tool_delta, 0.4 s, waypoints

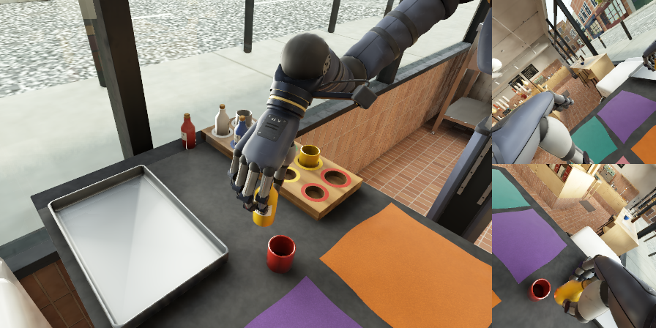R 50 340 362, 0 100 -1, -55 -1 -83, 32, tips 15 24 124, 21 71 125, 3 72 125, -13 66 122, -27 68 109. L 425 157 180, -37 91 -20, 79 42 44, 96, tips 15 12 123, 21 -106 124, 4 -106 125, -13 -107 122, -28 -104 102. Base. Camera 479, 3 60 80, 100 -4 0

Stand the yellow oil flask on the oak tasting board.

R460344504500500492486t501509498i499494499m500496499r500501500l500501500 L499500500500500500500
